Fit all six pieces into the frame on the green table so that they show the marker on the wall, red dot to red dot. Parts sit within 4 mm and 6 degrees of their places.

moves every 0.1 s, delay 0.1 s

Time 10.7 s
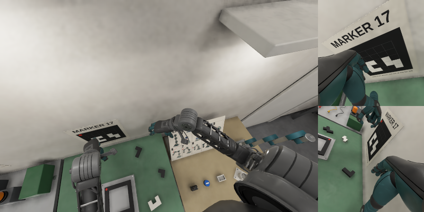C558 R506655300500600500401500516096t515488623i521606624m504606625r487607622e605640264 L431653278500600500565500424033t515486609i516420610m506457575r490460567e455647180 E461560

hold
hold
hold
hold
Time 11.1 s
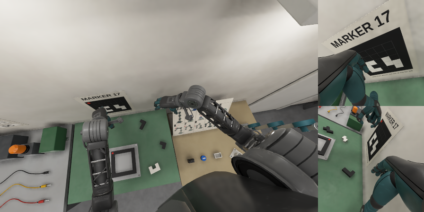C568 R514653303500600500404500527096t515488623i521606624m504606625r487607622e608638256 L436651290500600500557500418033t515486609i516420610m506457575r490460567e450644189 E466569

hold
hold
L496505498500498500500t500499500e492499495
L491512494500495500500t500497499i500503499m500500498r500500499e486498489
L483522488500491500500t500499500i500501500m500500499e491500482
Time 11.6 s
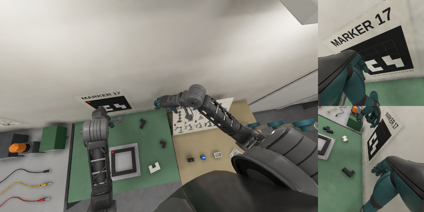C569 R514653303500600500404500527096t515488623i521606624m504606625r487607622e608638256 L435652289500600500558500419032t515486609i516420609m506457575r490460566e448644189 E466569

L477532483500486500500t500498500i500503500m500500499e500502477
L472538480500483500500t500501499i500500499m500500501
L469540479500483500500
L468542478500482500500t500501499
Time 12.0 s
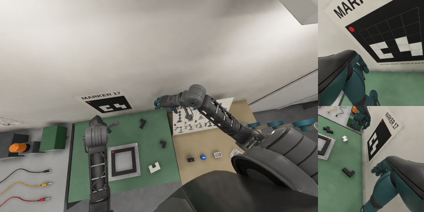C569 R514653303500600500404500527096t515488623i521606624m504606625r487607622e608638256 L424666282500600499574500433030t516484608i516423609m506457574r490460566e447645180 E466569

L468542478500482500500
L469542478500482501500
L469542478500482501500
L470541479500482500500
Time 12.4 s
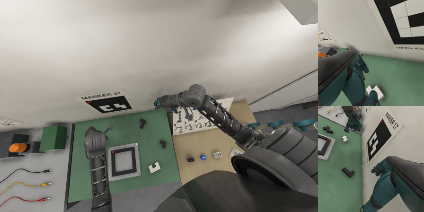C569 R514653303500600500404500527096t515488623i521606624m504606625r487607622e608638256 L410685272500600500589500455031t516485607i516422608m506456574r490460566e450646172 E466569

L472539481500484500500
L478536486500488501500e500500501
L485531490500491501500
L493520495
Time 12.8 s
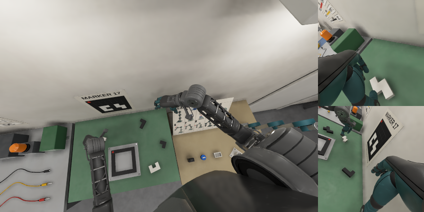C569 R514653303500600500404500527096t515488623i521606624m504606625r487607622e608638256 L399701265500600500597500475031t516485607i516422608m506456574r490460566e452646172 E466569

L498511499
L500505500
L500501500500500500500
hold
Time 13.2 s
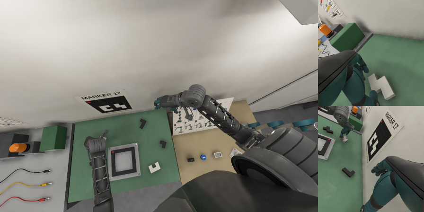C569 R514653303500600500404500527096t515488623i521606624m504606625r487607622e608638256 L398706264500600500598500478031t516485607i516422608m506456574r490460566e452646172 E466569

hold
L500500500
hold
L499500500
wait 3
L500502500
L500504499500499500500
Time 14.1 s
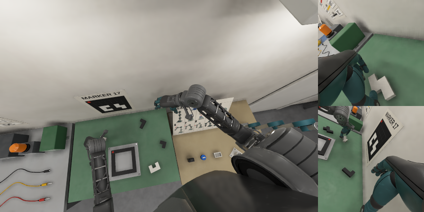C569 R514653303500600500404500527096t515488623i521606624m504606625r487607622e608638256 L398706264500600500598500478031t516485607i516422608m506456574r490460566e452646172 E466569

L500508499
L500510499
L500508500
L500505500
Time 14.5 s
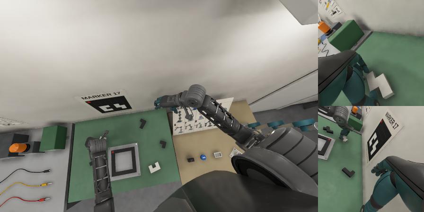C569 R514653303500600500404500527096t515488623i521606624m504606625r487607622e608638256 L398709263500600500598500479031t516485607i516422608m506456574r490460566e453646173 E466569

L500503500
hold
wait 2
Lt501495499i501504499
hold
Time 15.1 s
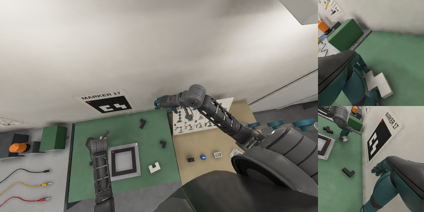C569 R514653303500600500404500527096t515488623i521606624m504606625r487607622e608638256 L398710263500600500598500479031t516485607i516422608m506456574r490460566e453646173 E466569

Li501505500
Lt500499500i500501500
Lt500498499i500502499m500500498r500500499
Lt500496499i500504498m500500497r500500497
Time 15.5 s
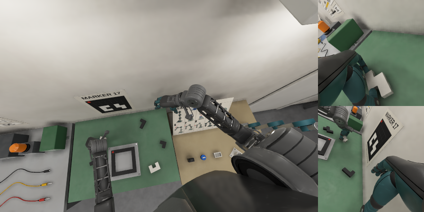C569 R514653303500600500404500527096t515488623i521606624m504606625r487607622e608638256 L398710263500600500598500479025t516481607i517426608m506456574r490460566e453646173 E466569

L500498500i500504499m500500497
L500494500m500500497r500500497
L500488500t500496500m500500497r500500497
L499481500i500504499m500500497
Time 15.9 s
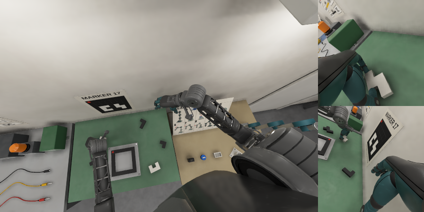C569 R514653303500600500404500527096t515488623i521606624m504606625r487607622e608638256 L398709263500600500598500479024t516480606i516426607m506456571r490460562e453646173 E466569

L499480500i501504499m500500497r500499497
L500485500
L500492499m500500497r500499498
L500497499
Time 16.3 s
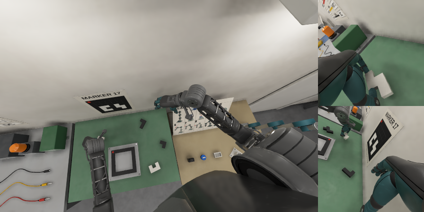C569 R514653303500600500404500527096t515488623i521606624m504606625r487607622e608638256 L398701263500600500598500479024t516480607i517426607m506456567r490459559e453646172 E466569

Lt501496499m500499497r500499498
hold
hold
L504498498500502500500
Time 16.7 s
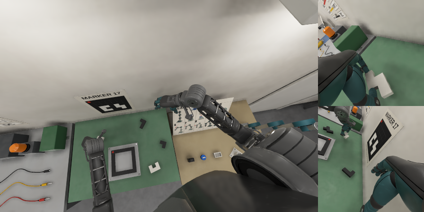C569 R514653303500600500404500527096t515488623i521606624m504606625r487607622e608638256 L398701263500600500598500479025t516480607i517426607m506455564r490458557e453646172 E466569

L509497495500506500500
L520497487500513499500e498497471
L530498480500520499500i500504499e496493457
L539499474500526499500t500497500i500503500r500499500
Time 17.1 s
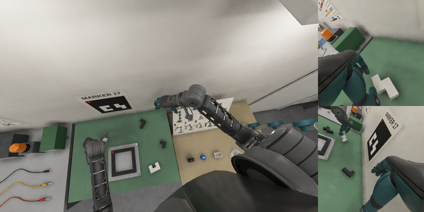C569 R514653303500600500404500527096t515488623i521606624m504606625r487607622e608638256 L402700261500600500595500469020t517477606i517429606m506455564r490458556e452646165 E466569

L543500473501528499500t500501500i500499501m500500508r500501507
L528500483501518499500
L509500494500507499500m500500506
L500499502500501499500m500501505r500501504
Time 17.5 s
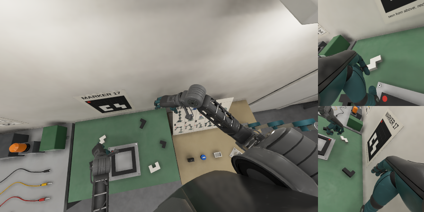C569 R514653303500600500404500527096t515488623i521606624m504606625r487607622e608638256 L418699250501600500579499438019t517477606i517430607m506456570r490459562e451640146 E466569

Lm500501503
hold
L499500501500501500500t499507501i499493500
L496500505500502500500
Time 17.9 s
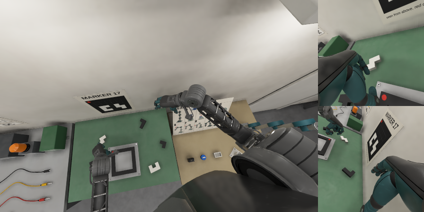C569 R514653303500600500404500527096t515488623i521606624m504606625r487607622e608638256 L418699251502600500578498438020t517478606i517429607m506457574r490460566e450640146 E466569

L490501510500505501500
L483501517500509501500
L477502523500512501500
L475503525501513501500
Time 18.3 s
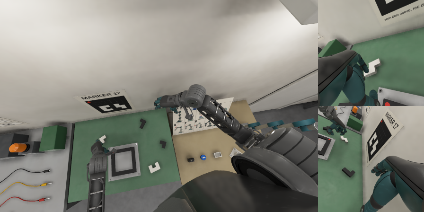C569 R514653303500600500404500527096t515488623i521606624m504606625r487607622e608638256 L414700255501600499573499431030t516484607i516422607m506457574r490460566e445640149 E466569

L477506523501511501500
L484510516500508500500
L492511510500505500500
L497510504
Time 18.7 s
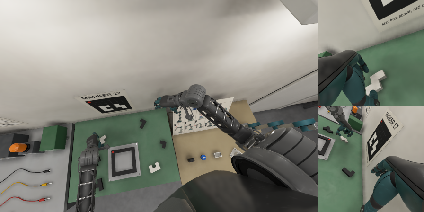C569 R514653303500600500404500527096t515488623i521606624m504606625r487607622e608638256 L404702264500600499561500421030t516484607i516422607m506457574r490460566e436639157 E466569

L500507501
hold
L500501500
hold
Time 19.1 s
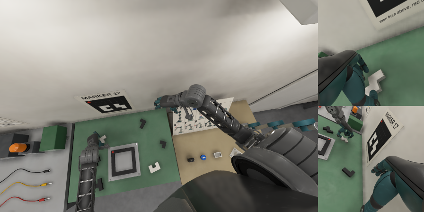C569 R514653303500600500404500527096t515488623i521606624m504606625r487607622e608638256 L403705266499600500560500420030t516484607i516422607m506457574r490460566e435639159 E466569

hold
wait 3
L501499500
hold
L500500500
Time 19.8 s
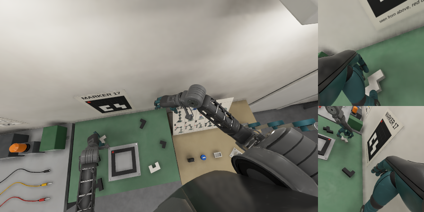C569 R514653303500600500404500527096t515488623i521606624m504606625r487607622e608638256 L404705265499600500560500420030t516484607i516422607m506457574r490460566e436639158 E466569

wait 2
L499501500
L499503500
L499506500
L499509500
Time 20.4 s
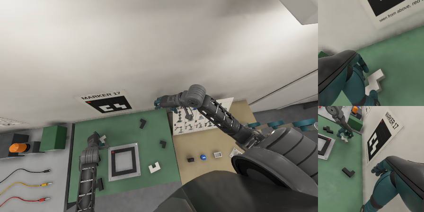C569 R514653303500600500404500527096t515488623i521606624m504606625r487607622e608638256 L403706265499600500560500420030t516484607i516422607m506457574r490460566e436639159 E466569

L499508500
L499506500
L500503500
L500501500
